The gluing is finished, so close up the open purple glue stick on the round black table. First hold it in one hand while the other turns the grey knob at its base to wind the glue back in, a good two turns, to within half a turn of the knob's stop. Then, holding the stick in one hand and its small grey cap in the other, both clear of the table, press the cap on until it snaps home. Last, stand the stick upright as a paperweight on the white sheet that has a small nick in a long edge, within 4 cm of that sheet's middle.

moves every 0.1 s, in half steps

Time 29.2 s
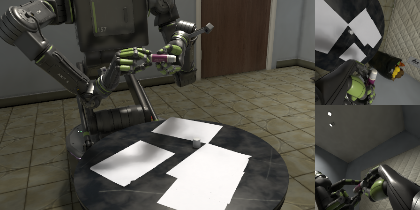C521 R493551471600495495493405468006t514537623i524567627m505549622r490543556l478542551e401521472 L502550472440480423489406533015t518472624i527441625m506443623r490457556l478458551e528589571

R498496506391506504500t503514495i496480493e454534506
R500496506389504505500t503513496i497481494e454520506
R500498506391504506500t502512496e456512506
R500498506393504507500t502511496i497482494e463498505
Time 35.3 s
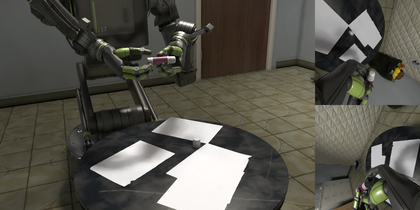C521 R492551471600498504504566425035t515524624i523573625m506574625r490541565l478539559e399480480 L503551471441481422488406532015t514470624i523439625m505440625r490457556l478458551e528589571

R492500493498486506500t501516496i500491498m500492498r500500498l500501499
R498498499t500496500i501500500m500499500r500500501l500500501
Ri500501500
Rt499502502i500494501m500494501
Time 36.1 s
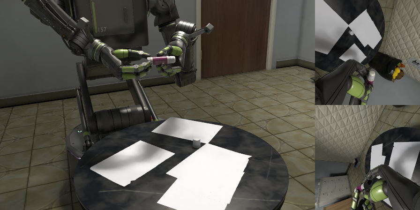C521 R492551471600499508506565424018t515530624i524563625m506564625r490540566l478539560e396480480 L503551471440481422488406532015t514470624i523439625m505440625r490457556l478458551e528589570

Rt503527489i498488495m499489494r500500497
Rt504533485i497483494m499484493l501500497
Rr500500497l501500497
R497498501484500499500i497483494m500484493r500500497e500514494
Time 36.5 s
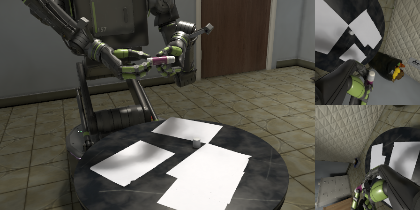C521 R492551471600499508506564423014t515534623i524562625m506563624r490540562l479539556e396480480 L503551471441481422488406532015t513470624i523440625m505440625r490457556l478458551e528589570

R497498501444500496500r500500497l500500498e509548480
R499500502411502494500r500500497l500500498e499592466
R497500501399502492500l500500498e480626466
R496500499398502492500r500501497l500501498e461636477
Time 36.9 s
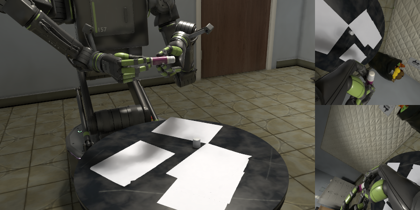C521 R492551471600500508508514401014t515534623i525561625m507564625r491540560l479540554e394498474 L503551471441481422488406532015t513470624i523440625m505440625r490457556l478458551e528589570

R496498499396502491500e457630490
R496498501396502491500e459618503 Le501500498
R496498501398502492500m498483492r499501498l500501498e465602512
R497500501398500492500e467588517
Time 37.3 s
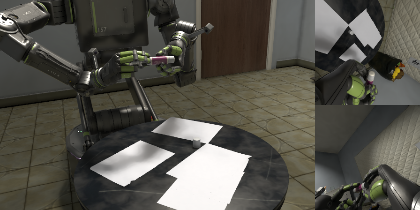C521 R492551471600500508506432427014t515534623i525561625m506563625r490541557l478541552e386523474 L503551471440481422488406532015t513470624i523440625m505440625r490457556l478458551e528589570

R497500501398500492500e487562513
R496500501398502492500r500502499l500501499
R497498501396500491500e515508499
R499498502395500493500
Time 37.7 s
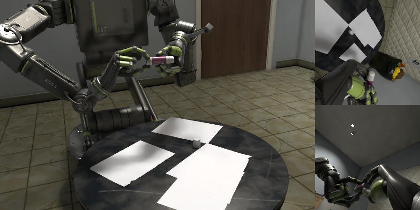C521 R492551471600499507500400496013t515534623i525560625m505563625r490543556l478542551e386531475 L502551471440481422489406532015t513470624i523440625m505440625r490457556l478458551e527590570

R497498501397500493500 Lt506466485
R498496499397500493500e525464489
R500496500397500493500
R499496502397500493500
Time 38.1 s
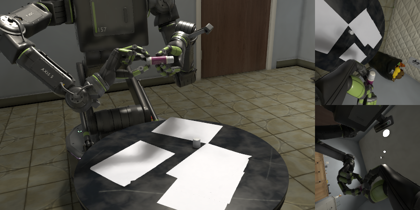C521 R492551471600499507495427568013t515533623i525560625m504562625r490543556l478542551e391526474 L502551471440481422489406532015t514470624i523439625m505440624r490457556l478458551e527589570

R497496501397498493500
R497496501397500493500
R499496502395500493500
R499498504411502494500
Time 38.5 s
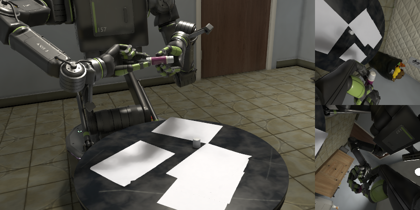C521 R492551471600499507493486599013t515533624i525560625m504562624r490543556l478542551e390515473 L502551471440481422489406532015t514470624i523440625m505440624r490457556l478458551e528589570

R497498508453512495500
R498500512487520494500
R499500515499526491500
R499500516501528492500 Lm500511496
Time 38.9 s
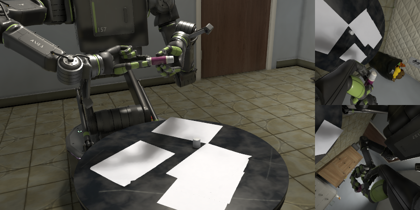C521 R492552472600494494507507600013t516533624i525560625m505562624r490543556l478542551e382514475 L503551471440481422489406532015t514470624i523439625m505440624r490457556l478458551e528589571

R501502517503528492500
R501502515502522494500t501520492i497491496m501491496
R499500510501512496500t500504499i500499500m500499500
Rt500499499i500502500m500502500
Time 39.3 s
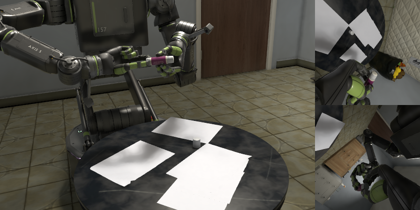C521 R492552473597489478523506597016t516529625i524559624m505561624r490543556l478542551e375519477 L503551472440481423488406532015t514470624i523439625m505440624r490457556l478458551e528589571

Rt500499499i501505500m499505500
Rt500495499i501510500m500510500r500499501l500499501
Rt499492500i500512501m501510501r500499502l501497503
R501498503t499493500m501508501r500498506l500499504
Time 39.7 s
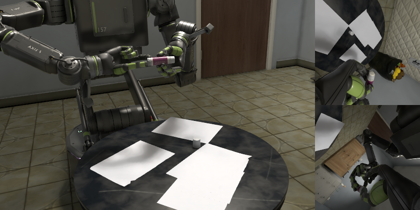C521 R492552474597489478522506597035t516521624i525570625m505571625r490542557l478540552e375519477 L503551471440481422488406532015t514470624i523439625m506440625r490457556l478458551e528589570

Rt499494500i499505501m501504501r500499504l501498504
Rt499499500r500497504l501499506
Rt500502500m501501500r500499505
hold
